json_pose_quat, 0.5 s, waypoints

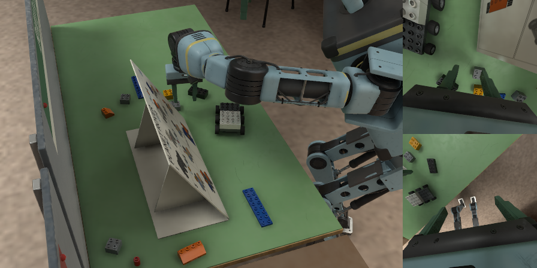R 461 -148 265, 0 0 -100, 0 -100 0, 110. L 612 110 61, -1 -1 -100, 94 33 -1, 50. Base. Camera 338 1227 981, 14 -71 -69, -98 -20 1
{"right": {"position": [0.461, -0.148, 0.265], "rotation": [0.001, 1.000, 0.000, 0.000], "gripper": 0.110}, "left": {"position": [0.612, 0.110, 0.061], "rotation": [0.002, -0.579, -0.815, 0.005], "gripper": 0.050}, "base": [0.000, 0.000, 0.000]}

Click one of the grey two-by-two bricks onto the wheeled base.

{"left": {"position": [0.654, 0.099, 0.048], "rotation": [-0.003, -0.562, -0.827, -0.001]}}
